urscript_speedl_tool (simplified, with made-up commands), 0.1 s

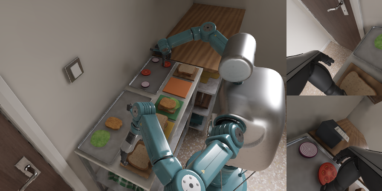R 140 829 1172, 0 100 -1, 45 1 89, 78, tips 15 0 124, 21 93 126, 4 93 125. L -72 726 388, 12 98 16, 62 -20 76, 96, tips 15 12 123, 21 -105 124, 4 -106 125. Base. Camera 864, -3 71 70, 100 4 0

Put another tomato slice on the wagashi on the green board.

right: speedl(in_tool([0.000, 0.000, 0.030, 0.00, 0.00, 0.00]), a=5)
right: rq_move(53)
right: set_thumb([0.000, 0.000, 0.000])
right: set_index([0.000, 0.000, 0.000])
right: set_middle([0.000, 0.000, 0.000])
left: speedl(in_tool([0.000, 0.000, 0.000, 0.00, 0.00, 0.00]), a=5)
left: rq_move(0)
left: set_thumb([0.000, 0.000, 0.000])
left: set_index([0.000, 0.000, 0.000])
left: set_middle([0.000, 0.000, 0.000])
set_base([0.000, 0.000, 0.00])
